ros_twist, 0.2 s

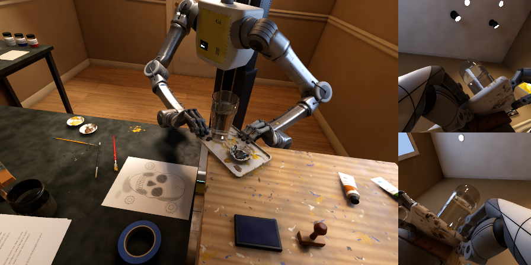R 490 393 154, 7 98 -19, -3 19 98, 0, tips 17 41 134, 27 56 135, 6 55 135, -11 61 130. L 390 492 155, 99 -11 -9, -8 7 -99, 0, tips 17 -42 134, 24 -56 135, 7 -56 135, -11 -54 131. Camera 880 789 609, -53 -57 -63, -77 63 8

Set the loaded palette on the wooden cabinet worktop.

right_twist: {linear: {x: -0.002, y: -0.003, z: -0.004}, angular: {x: -0.12, y: 0.13, z: 0.04}}
right_gripper: {position: 0.000}
right_thumb: {thumb_x: 0.000, thumb_y: 0.000, thumb_z: 0.000}
right_index: {index_x: 0.000, index_y: 0.000, index_z: 0.000}
right_middle: {middle_x: 0.000, middle_y: 0.000, middle_z: 0.000}
right_ring: {ring_x: 0.000, ring_y: 0.000, ring_z: 0.000}
left_twist: {linear: {x: -0.001, y: 0.004, z: -0.007}, angular: {x: -0.15, y: 0.16, z: 0.00}}
left_gripper: {position: 0.000}
left_thumb: {thumb_x: 0.000, thumb_y: 0.000, thumb_z: 0.000}
left_index: {index_x: 0.000, index_y: 0.000, index_z: 0.000}
left_middle: {middle_x: 0.000, middle_y: 0.000, middle_z: 0.000}
left_ring: {ring_x: 0.000, ring_y: 0.000, ring_z: 0.000}
